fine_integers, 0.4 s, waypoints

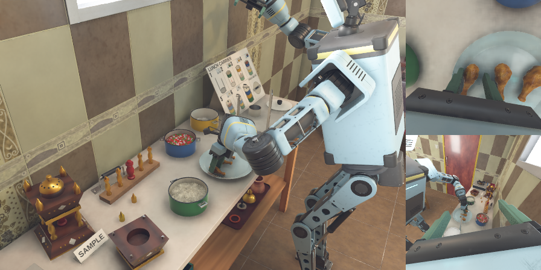R 529 -108 546, -21 94 -27, 87 31 40, 110. L 400 368 25, 23 16 -96, -7 -98 -18, 44. Base. Camera -143 1324 846, 46 -72 -52, -84 -54 0
52886,-10824,54642,-9063,-18153,-11986,11000,40026,36832,2499,-29489,1301,-3321,4407,0,0,0

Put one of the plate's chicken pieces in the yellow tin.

52892,-10825,54637,-9062,-18151,-11986,11000,39988,36914,2502,-29483,1294,-3328,3107,-9,-10,0
